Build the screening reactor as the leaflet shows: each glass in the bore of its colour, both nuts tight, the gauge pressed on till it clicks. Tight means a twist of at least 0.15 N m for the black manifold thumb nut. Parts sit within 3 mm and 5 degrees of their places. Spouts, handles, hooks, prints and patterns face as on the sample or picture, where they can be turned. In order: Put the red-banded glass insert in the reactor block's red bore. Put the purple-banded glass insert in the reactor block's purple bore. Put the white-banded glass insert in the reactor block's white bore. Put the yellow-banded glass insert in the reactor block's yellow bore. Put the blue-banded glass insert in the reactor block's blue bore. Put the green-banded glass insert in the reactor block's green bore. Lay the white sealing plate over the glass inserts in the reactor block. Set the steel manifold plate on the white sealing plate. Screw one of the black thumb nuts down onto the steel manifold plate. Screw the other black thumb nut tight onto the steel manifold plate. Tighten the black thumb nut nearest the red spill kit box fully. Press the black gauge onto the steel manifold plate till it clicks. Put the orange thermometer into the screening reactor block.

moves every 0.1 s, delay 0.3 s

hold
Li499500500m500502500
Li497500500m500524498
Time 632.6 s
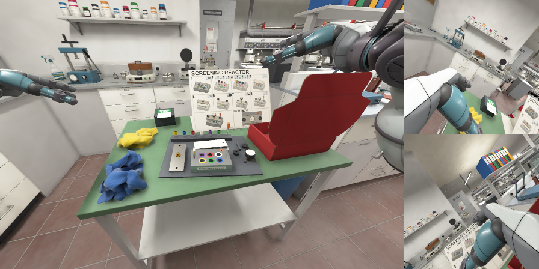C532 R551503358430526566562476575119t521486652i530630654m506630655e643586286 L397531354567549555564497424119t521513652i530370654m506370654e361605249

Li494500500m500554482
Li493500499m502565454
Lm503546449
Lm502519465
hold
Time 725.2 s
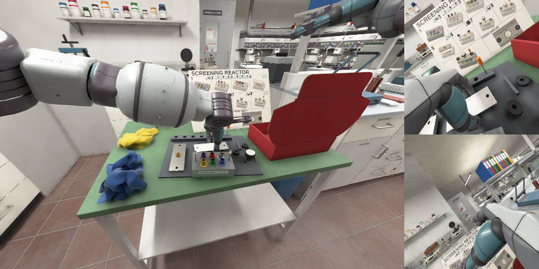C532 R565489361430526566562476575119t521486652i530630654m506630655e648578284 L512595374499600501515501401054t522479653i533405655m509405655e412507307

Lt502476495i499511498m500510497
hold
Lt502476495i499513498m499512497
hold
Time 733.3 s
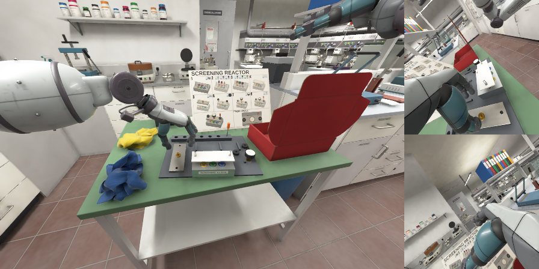C532 R565489361430526566562476575119t521486652i530630654m506630655e647578284 L476579356504600509403506475062t521483653i534401655m509401655e360524277

L499509501500506500500
L500503500500502500500
hold
hold
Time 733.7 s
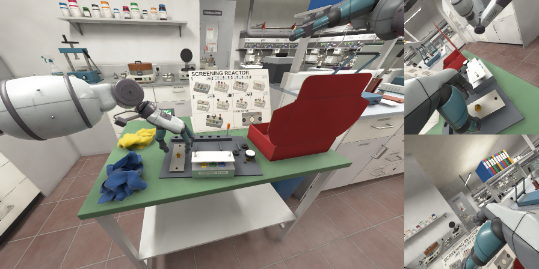C532 R565490361430526566562476575119t521486652i530630654m506630655e647578284 L473586357505599509400505496062t521483653i534401655m509401655e361533280

hold
hold
hold
L500506501
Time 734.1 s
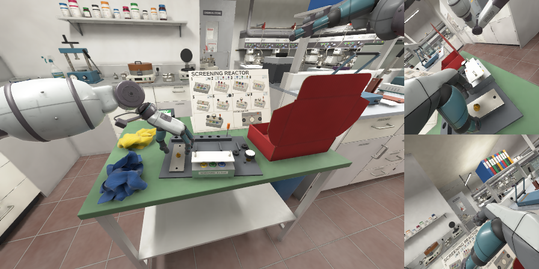C532 R565490361430526566562476575119t521486652i530630654m506630655e647579284 L473587357505599509400505498062t521483653i534401655m509401655e361534280

L501512502e501503502
L501515502e501504502
L501513502e501503501
L500512501e501504501
L500511500
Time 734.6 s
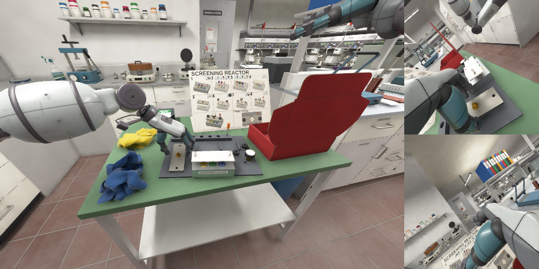C532 R565489361430526566562476575119t521486652i530630654m506630655e648578284 L473590358505599509400505498062t521483653i534401655m509401655e362533280

L501508500
hold
L500501500
Lt500498500i500502500m500502500
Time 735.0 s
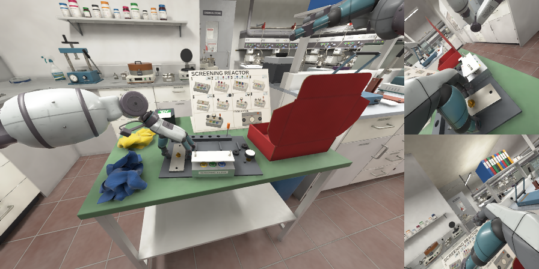C532 R565489361430526566562476575119t521486652i530630654m506630655e647578284 L473595358505599509400505498062t521483653i534401655m509401655e362536281

Lt500495500i500505500m500505500
Li500505500m500505500
Li500505500m500501500
Lt500495500i499500500
Li500499500
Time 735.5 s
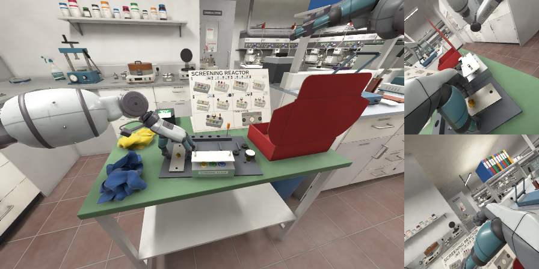C532 R565489361430526566562476575119t521486652i530630654m506630655e647578284 L473595358505599509400505498059t521483653i534403655m509403655e362536281

Lt501495500
Lt501495500
Lt501495500
Lt501494499i499504499m500503499
Lt502479496i499511498m500510497
Lt503466491i498517497m499517495
Lt504461489i498519496m499518495
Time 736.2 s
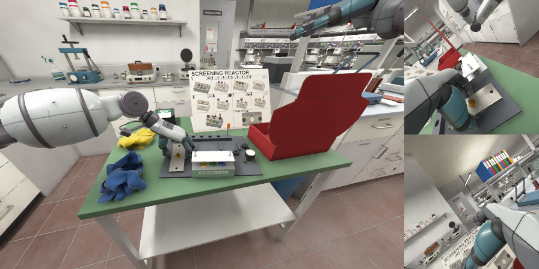C532 R565489361430526566562476575119t521486652i530630654m506630655e647578284 L473595358504599509400505498052t521478653i534405654m509405654e362536281

Lt504461489i498520496m499518495
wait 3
L501492500500499499500
L501483500500496499500
L501474500500490499500
L502468499499484499500e495474491
L504466497499482499500e496471491
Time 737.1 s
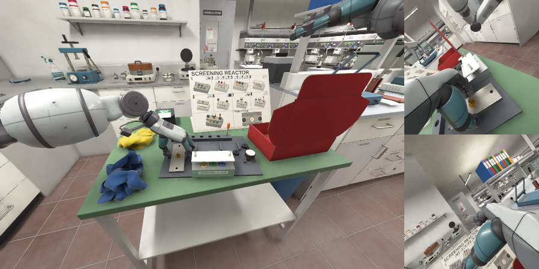C532 R565489361430526566562476575119t521486652i530630654m506630655e648578284 L474595358505600509400505498049t521476653i533407654m509407654e362536281

L505468497500482499500e497473492
L507472497499482499500e499472492
L508471497499481498500e501468492
L511473495499481498500e505469495
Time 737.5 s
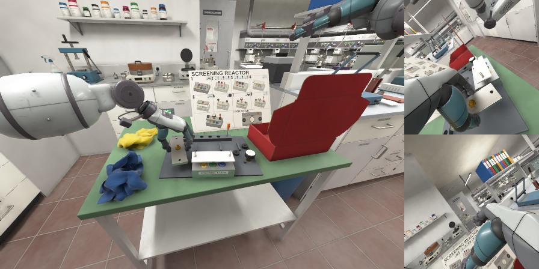C532 R565490361430526566562476575119t521486652i530630654m506630655e648578284 L474585358504600509402506480049t521476653i533407654m509407654e361527278

L513474494500482499500e508469497
L516476493499482499500e510468498
L518478492499481499500
L520481491499481499500e513476503
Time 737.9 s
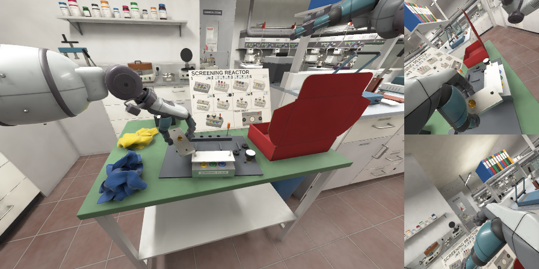C532 R565489361430526566562476575119t521486652i530630654m506630655e648578284 L478572357503600508413507450049t520477653i533407654m509407654e361514274

L522484491499481499500e514489510
L524487491499481499500e517490513
L524491490499482499500e520493516
L525496489499482499500e522499520
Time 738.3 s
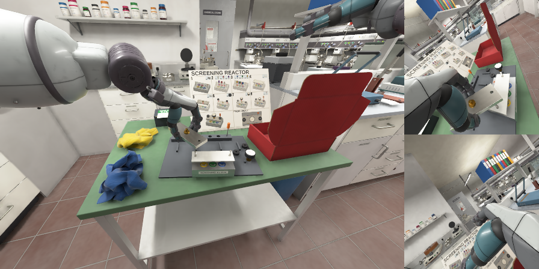C532 R565489361430526566562476575119t521486652i530630654m506630655e647578284 L484564354502600508428507431049t521477653i533407654m509407654e366501275

L525501490499481499500e526495521
L524506490499481499500e530490520
L523510491499482499500e530488518
L519515492499482499500e531491518
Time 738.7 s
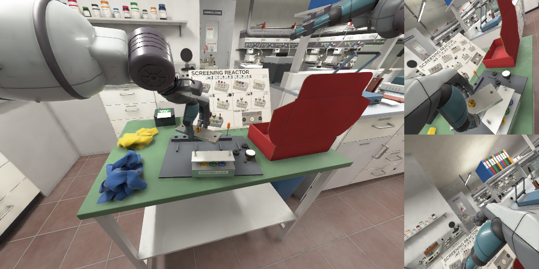C532 R565489361430526566562476575119t521486652i530630654m506630655e648578284 L496560349501600506454506411049t521477653i533407654m509407654e374499282

L514519494499482500500e529495518
L508521496499484500500e524501516
L504519498500487499500e518503512
L502510499500493499500e510501506
